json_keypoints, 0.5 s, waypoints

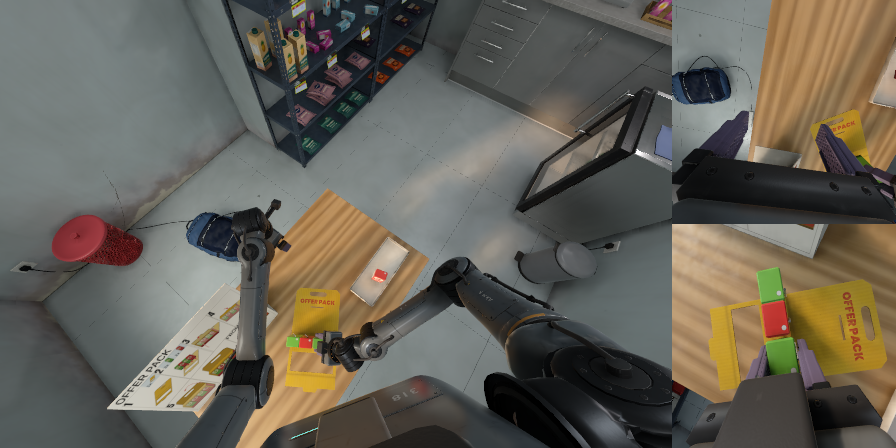R 130 71 99, 17 45 -88, 93 -36 0, 38. L 499 113 267, 8 -9 -99, -81 -59 -1, 94. Base. Head -17 69. Camera 213 -17 1010, 35 -11 -93, -30 -95 0
{"right": {"points": [109.4, 17.5, 204.2, 102.9, 81.8, 99.0, 157.2, 61.1, 99.1]}, "left": {"points": [489.0, 123.4, 386.1, 452.9, 79.2, 266.1, 544.8, 146.8, 267.8]}, "base": [0.0, 0.0, 0.000], "head": [-0.301, 1.199]}

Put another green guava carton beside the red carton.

{"right": {"points": [111.2, 23.7, 183.3, 96.3, 91.3, 78.2, 167.4, 64.2, 78.2]}, "left": {"points": [489.0, 123.7, 386.1, 452.9, 79.5, 266.1, 544.7, 147.1, 267.8]}, "base": [0.0, 0.1, 0.000], "head": [-0.303, 1.197]}
